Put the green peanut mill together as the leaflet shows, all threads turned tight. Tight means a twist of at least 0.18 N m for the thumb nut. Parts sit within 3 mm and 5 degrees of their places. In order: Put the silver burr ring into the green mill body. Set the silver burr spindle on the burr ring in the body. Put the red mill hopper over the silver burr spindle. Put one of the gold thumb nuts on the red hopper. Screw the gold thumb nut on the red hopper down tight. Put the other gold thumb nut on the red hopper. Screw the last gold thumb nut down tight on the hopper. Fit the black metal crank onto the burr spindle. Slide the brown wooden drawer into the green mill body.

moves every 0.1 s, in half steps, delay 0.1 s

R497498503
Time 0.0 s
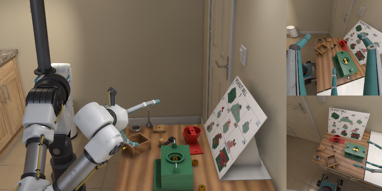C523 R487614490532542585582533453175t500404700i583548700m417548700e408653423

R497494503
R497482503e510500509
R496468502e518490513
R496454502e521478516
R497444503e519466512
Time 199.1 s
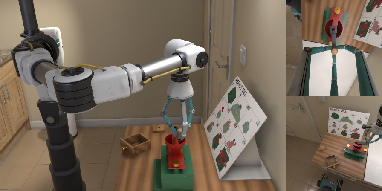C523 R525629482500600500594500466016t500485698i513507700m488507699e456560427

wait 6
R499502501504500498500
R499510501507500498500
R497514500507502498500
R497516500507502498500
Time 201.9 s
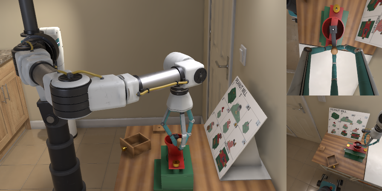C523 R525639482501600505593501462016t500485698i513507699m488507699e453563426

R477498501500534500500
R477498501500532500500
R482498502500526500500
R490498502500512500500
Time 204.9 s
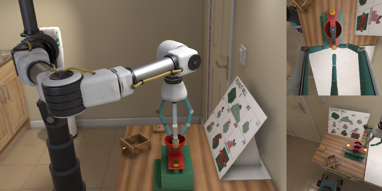C523 R521628482502600505582501443036t500475700i521512700m479512700e450560424

hold
hold
hold
R491500510500508500500t500496500i503502500m497502500
R483506519499516501500
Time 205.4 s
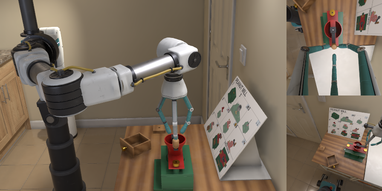C523 R521627482502600505582501443037t500475700i522512700m479512700e450560424

R472512531499528501500
R465516541499536501500
R459518549500542503500
R456520552500544503500e503500500
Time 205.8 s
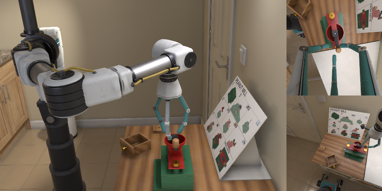C523 R517630487502600504571501430044t500471700i524514700m476514700e451561424

R456520552500544503500
R456520552499544501500
R454520551500546503500
R454520551501546501500
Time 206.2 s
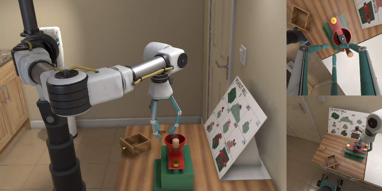C523 R509634496501600503549502413044t500471700i524514700m476514700e452561425

R456520549501546501500
R456520552499546501500
R456520552499546501500
R456520552499546501500
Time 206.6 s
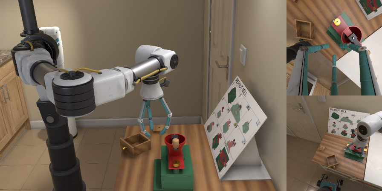C523 R501638505501600503523502403044t500471700i524514700m476514700e455562427

R456520552500544503500
R454520551500546503500
R456522552500546503500
R456522552500546500500
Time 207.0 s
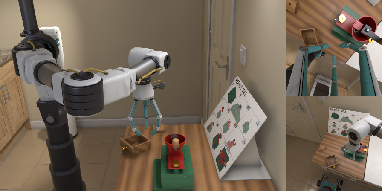C523 R494642513500600502495502400044t500471700i524514700m476514700e459564430

R457520550500546500500e522510520
R456520549499546501500e525508523
R456520549499546501500e528508528
R454520551499546501500
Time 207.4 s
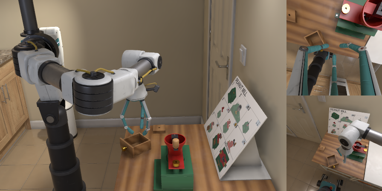C523 R487646522501600501467501406044t500471700i524514700m476514700e465566435

R454520551500544500500
R454522551500544500500
R456522552499546501500
R456520552499546501500
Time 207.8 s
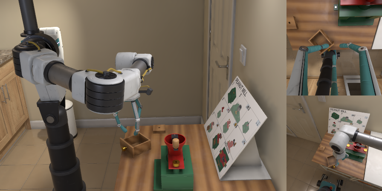C523 R479650531501600501443501418044t500471700i524514700m476514700e471569442

R459520549499544501500
R461518543500540500500
R468514536500532500500
R477508525500522500500
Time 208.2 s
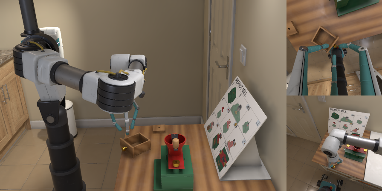C523 R471654539500600500422500438044t500471700i524514700m476514700e478574452

R487504515500512500500
hold
hold
hold
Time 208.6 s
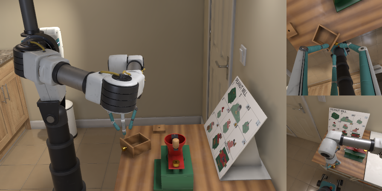C523 R470655541500600500419500442044t500471700i524514700m476514700e479575454

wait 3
R499498501501500499500
R497504500504500496500
R497534500508500491500
R496564499508500488500
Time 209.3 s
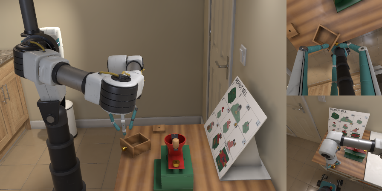C523 R470655541502600502419502442044t500471700i524514700m476514700e479576453

R496580499508500488500e476538481
R496574502505500491500
R496560502
R497544503
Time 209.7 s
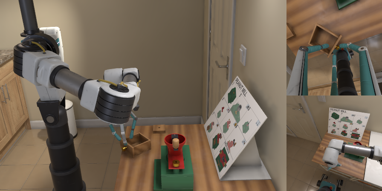C523 R470669541507600506419510442044t500471700i524514700m476514700e476582450

R499526501
hold
hold
hold
